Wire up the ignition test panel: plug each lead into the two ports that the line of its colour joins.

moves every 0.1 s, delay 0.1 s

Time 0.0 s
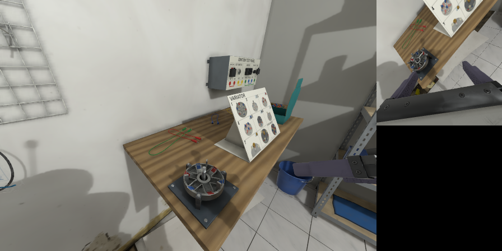C524 R560545293474567569596525512110e584588217

hold
R500499500
R500495500e500495500
R500490500e500491500
R500486500e500486500
R500482500e500482500
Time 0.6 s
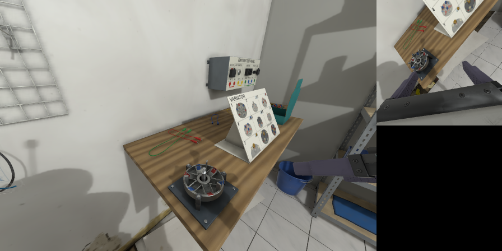C524 R560545293474567569596525512110e584587217

R500478500e500478500
R500473500e500473500
R500470500e500471500
R500472500e500472500
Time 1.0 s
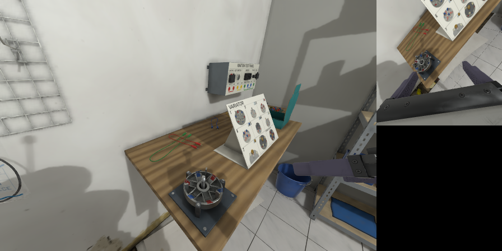C524 R560545293474568569596525512110e584588217

R500476500e500476500
R500478500e500478500
R500479500e500479500
R500480500e500480500
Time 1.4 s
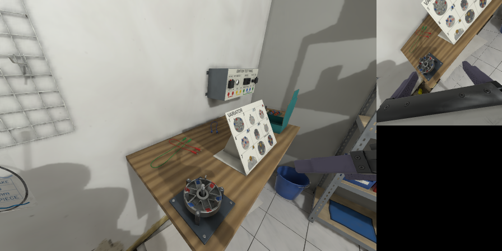C524 R560543293474568569596525512110e584585217

R500481500e500481500
R500482500e500482500
R500483500e500483500
R500484500e500484500
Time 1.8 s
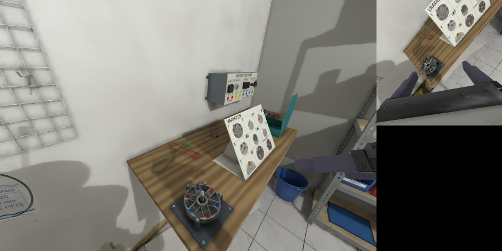C524 R560543293474568569596525512110e584585217

R500484500e500484500
R500484500e500484500
R500484500e500484500
R500484500e501484500
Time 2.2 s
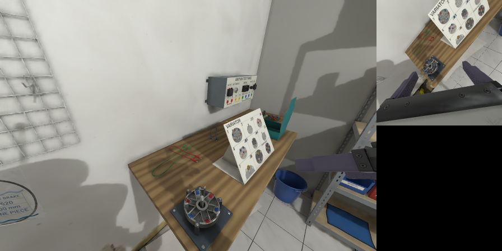C524 R560543293474568569596525512110e584586217

R500481500e500481500
R500479500e500479500
R500480500e500480500
R500481500e500481500
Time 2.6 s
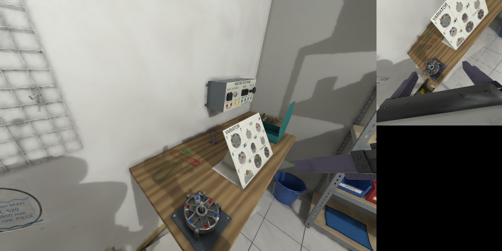C524 R560543293474567569596525512110e584585217

R500482500e500482500
R500483500e500483500
R500484500e500484500
R500485500e500484499
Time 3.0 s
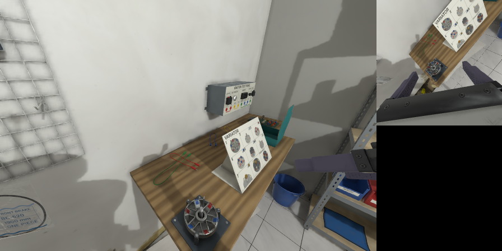C524 R560543293474568569596525512110e584586217

R500481500e500481500
R500478500e500478500
R500478500e501478500
R500482500e500482499
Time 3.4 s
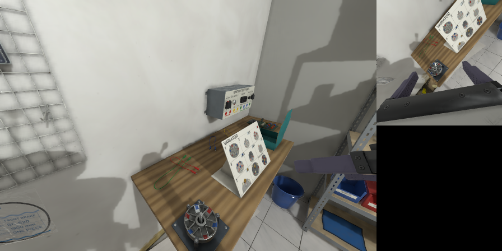C524 R560544293474567569596525512110e584586217

R500487500e500486499
R500491500e500491500
hold
hold
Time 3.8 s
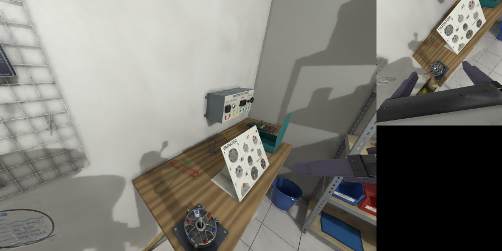C524 R560545293474568569596525512110e584588217

hold
B500499501
B500495505
B501489511
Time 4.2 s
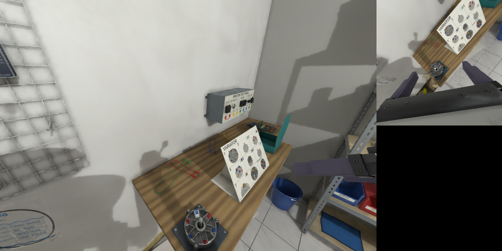C524 R560545293474568569596525512110e585588217

B501483518
B502477524
B502472530
B503467535
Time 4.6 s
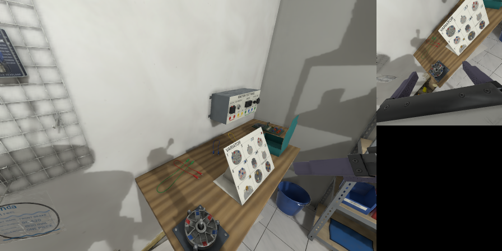C524 R560545293474568569596525512110e583588216

B504463539
B504460542
B504458545
B504457547
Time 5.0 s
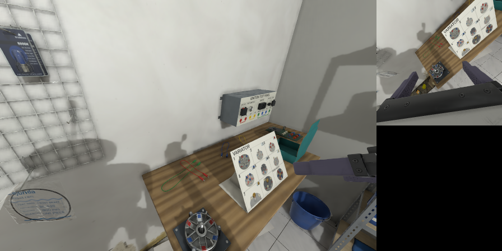C524 R560545293474568569596525512110e584587217

B505456547
B505456547
B504457545
B504460543
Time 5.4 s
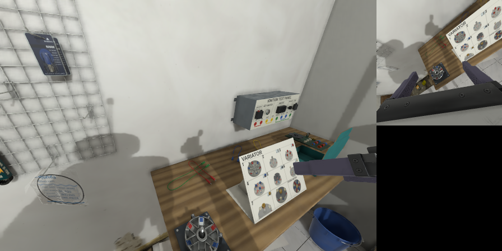C524 R560545293474568569596525512110e584587217

B504463540
B503466536
B502471531
B502476525
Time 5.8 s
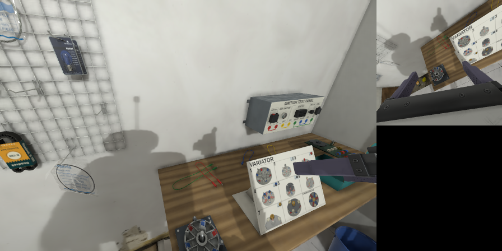C524 R559545293474568569596525512110e584587217

B502482519
B501488513
B500494507
hold
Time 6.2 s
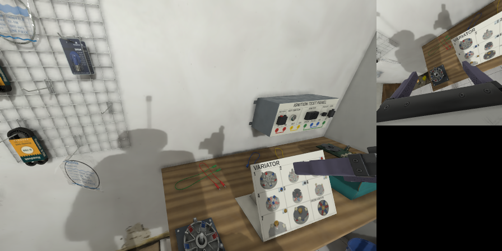C524 R559545293474568569596525512110e584587216

hold
R500500500
hold
hold
hold
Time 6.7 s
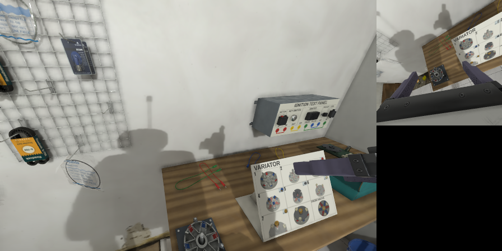C524 R560545293474568569596525512110e584587217

hold
R498504507500502499497e498498493
R496510515500506498500e498498493
R492518527501510497500e499501496
R490524537501514496481e501502501
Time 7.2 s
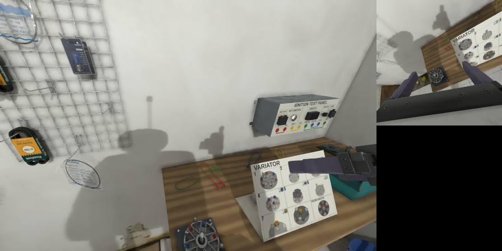C524 R558547297479568570597523507110e584587215

R489530543501516495500
R488530545501517494473
R487531546501517494500
R487531546501518494480
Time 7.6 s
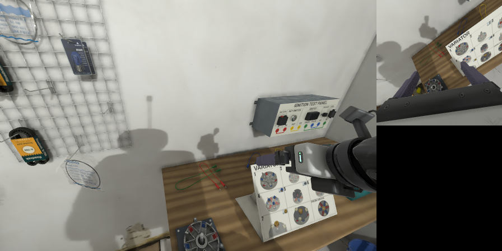C524 R554558312497568573598518488095e584586217

R487531546502518494500
R487530545502518494491
R487530545502518495500
R487530545502518495492
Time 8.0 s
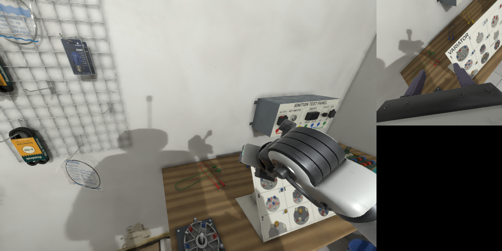C524 R549571331520566572593510465066e586576226

R486530545501517494500
R487530545501517494494
R488531545502517494500
R490532544502516495495
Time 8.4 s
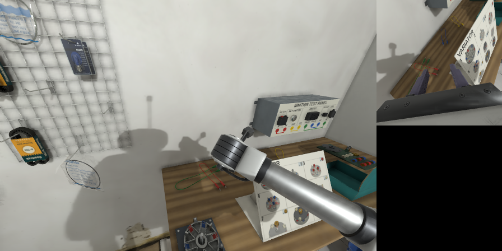C524 R543583349541563565582504444052e584561249

R492533543501515496500
R495534542501513497500
R497536542501512497500
R499537542500511498497
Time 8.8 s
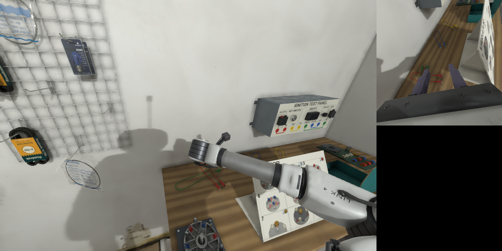C524 R540597366558560556569501428047e576557276

R500538542500509499500
R502539541501508499500
R504540540501508499500
R504541540500508499500
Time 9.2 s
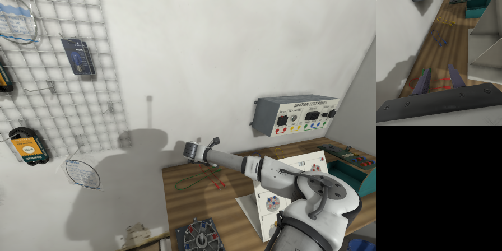C524 R540613383566558548559500419044e568565295

R504541541500507500500
R504541541501507500500
R506540538501506500500
R507540535500506500500
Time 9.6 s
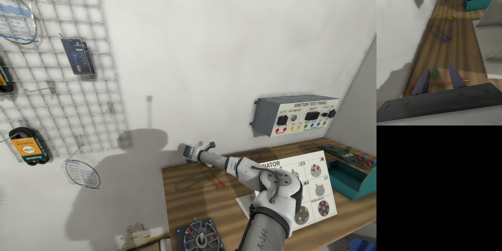C524 R542632402571558540548500413044e555580312

R510537528500504500500
R511533521500503500500
R511525513
R508516507
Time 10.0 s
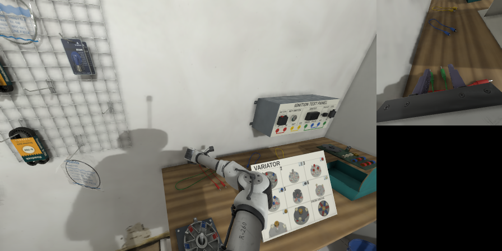C524 R545645412573558536544500410044e549587317

R504508502
hold
hold
hold
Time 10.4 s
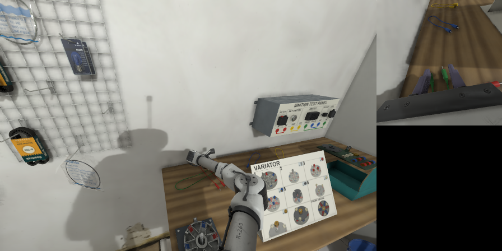C524 R547649413574558536543500410044e548590317

hold
R502504499500500500480
R503509497
R504513495
R503514495
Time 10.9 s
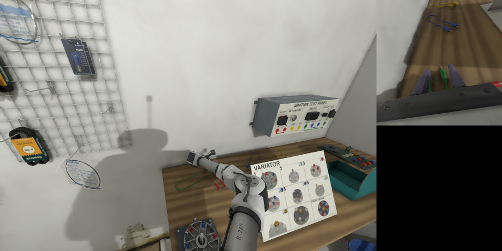C524 R548651413574558535543500410041e548591317

R502513496
R501511498
R500508500
R500506500
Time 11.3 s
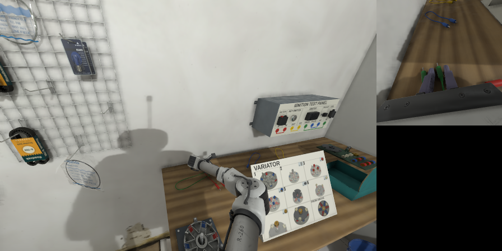C524 R549656411574558535543500410024e549593316

hold
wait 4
R500503500
R500504500
hold
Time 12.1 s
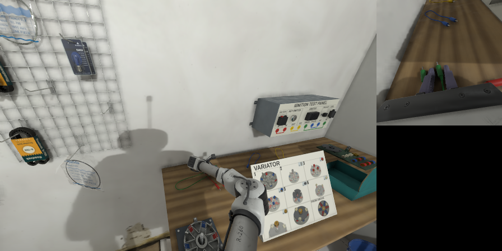C524 R548657412574557536543500410024e549594317

hold
hold
R500505500499500500500
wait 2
R500503500499500501497
R500502500499500501477
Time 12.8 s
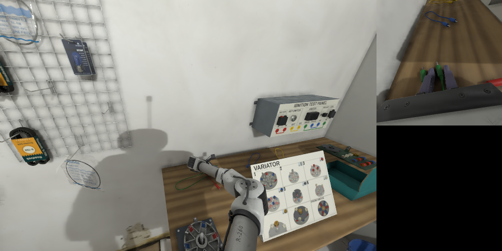C524 R548657412574557536543501410024e548594317

R500501500
hold
hold
R501501499
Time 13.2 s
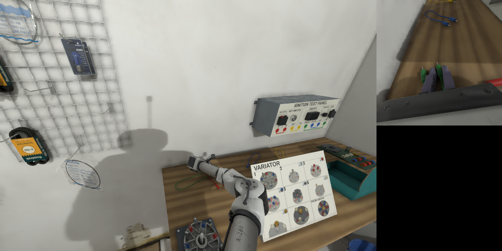C524 R548657412574557536544500410012e549594317

hold
hold
hold
R504497501
R509493503
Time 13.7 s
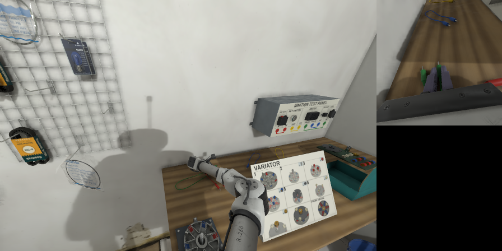C524 R549657412574558536544500410012e549594317

R516484506
R522477507
R528471507
R532468506
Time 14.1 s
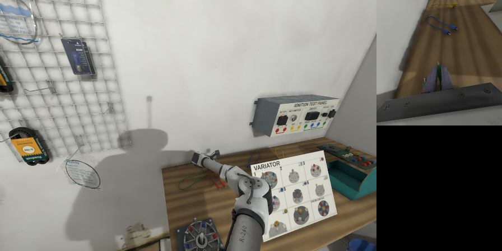C524 R557649414574558536543500410012e551590315

R534465504500499500500
R534461501500498500500
R528457497500495500500
R520454494500493500500
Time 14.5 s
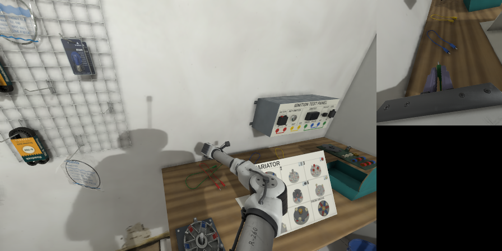C524 R569635415573558537545500411012e556584311

R511451490500490500500
R505448487500488500500
R501447485500487500500
R499447484500487500500
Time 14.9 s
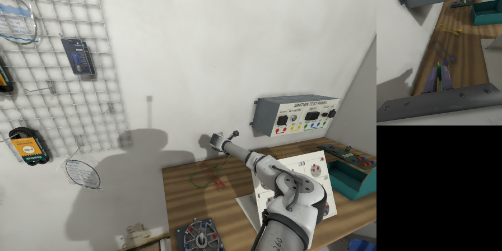C524 R573612410566557549560500420012e567569297

R497447484500486500500
R496448483500486500500
R494449481500485500500e514482464
R491451479500484500500e515492464
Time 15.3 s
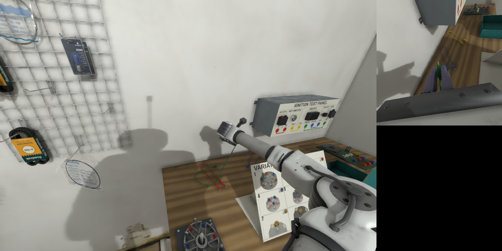C524 R571590403554557562575500434012e573558282

R488453476500483500500e514493463
R486455473501483500500
R483456471501482500500
R480457469501481500500
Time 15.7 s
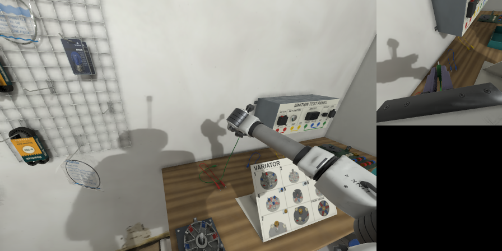C524 R567573393541556572587500451012e577556271

R479458469501481500500
R479459469501481500500
R479461469501481500500
R480464471501482500500
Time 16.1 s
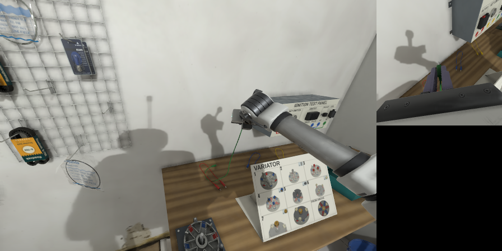C524 R558555380520554582597500476012e580554256

R485472478501486500500
R490482486501491500500
R495492493500496501500
hold
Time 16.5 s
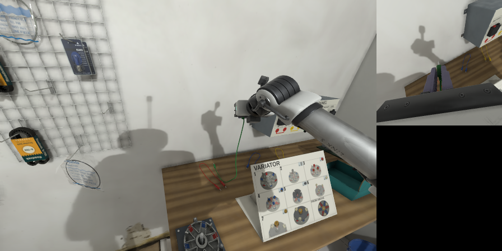C524 R553545372506552585600499493012e582555249

hold
R501500501500500500500
hold
hold
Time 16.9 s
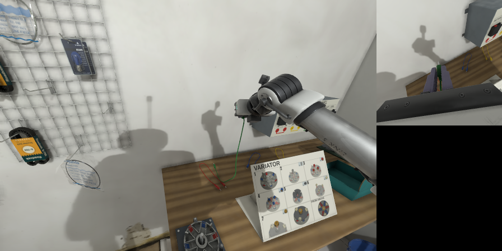C524 R553545371505553585600500494012e582556248

hold
hold
hold
hold
